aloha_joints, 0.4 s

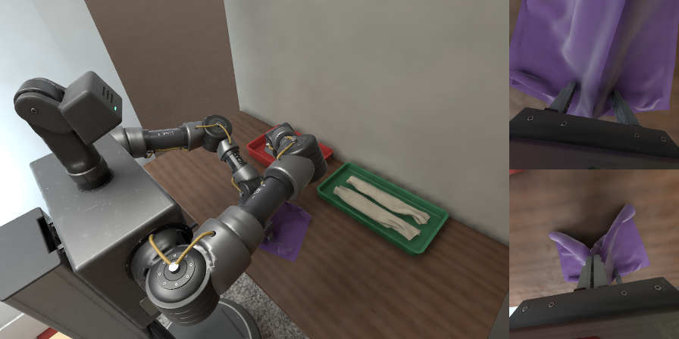R joints 91 -6 -118 64 -67 18 -21, 553 -19 939, -10 0 -99, 5 -100 -1, 2. L joints 78 -10 -118 88 -66 -21 12, 425 -35 839, 17 0 -99, 4 -100 0, 64. Torso joints 835. Base. Camera 54 -508 1755, 45 58 -68, 73 -67 -9
[1.353, -0.175, -2.060, 1.543, -1.146, -0.371, 0.207, 0.59, 1.586, -0.099, -2.058, 1.114, -1.161, 0.319, -0.371, 0.02, 0.835, 0.000, 0.000, 0.000]

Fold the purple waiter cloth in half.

[1.365, -0.175, -2.048, 1.558, -1.160, -0.365, 0.220, 0.50, 1.586, -0.099, -2.059, 1.113, -1.161, 0.319, -0.372, 0.00, 0.835, 0.000, 0.000, 0.000]
